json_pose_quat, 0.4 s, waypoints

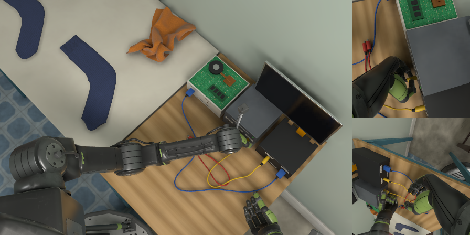R 574 102 101, -19 97 -15, 19 -11 -98, 26, tips 15 26 124, 21 67 125, 4 67 126, -12 68 122, -28 70 109. L 598 291 29, 69 -18 -70, 50 -58 65, 0, tips 17 -35 106, 19 -55 109, 7 -45 62, -10 -43 56, -22 -42 51. Base. Camera 300 -54 1294, 6 35 -93, 98 -17 0
{"right": {"position": [0.574, 0.102, 0.101], "rotation": [0.652, -0.746, -0.135, 0.007], "gripper": 0.026, "thumb": [0.015, 0.026, 0.124], "index": [0.021, 0.067, 0.125], "middle": [0.004, 0.067, 0.126], "ring": [-0.012, 0.068, 0.122], "little": [-0.028, 0.070, 0.109]}, "left": {"position": [0.598, 0.291, 0.029], "rotation": [0.247, 0.837, 0.385, 0.300], "gripper": 0.000, "thumb": [0.017, -0.035, 0.106], "index": [0.019, -0.055, 0.109], "middle": [0.007, -0.045, 0.062], "ring": [-0.010, -0.043, 0.056], "little": [-0.022, -0.042, 0.051]}, "base": [0.000, 0.000, 0.000]}

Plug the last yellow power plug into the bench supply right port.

{"right": {"position": [0.574, 0.103, 0.101], "rotation": [0.653, -0.745, -0.137, 0.006], "thumb": [0.015, 0.026, 0.125], "index": [0.021, 0.068, 0.126], "middle": [0.004, 0.068, 0.126]}, "left": {"position": [0.596, 0.290, 0.029], "rotation": [0.249, 0.838, 0.385, 0.297], "thumb": [0.021, -0.055, 0.092], "index": [0.025, -0.031, 0.090], "middle": [0.006, -0.045, 0.062]}}
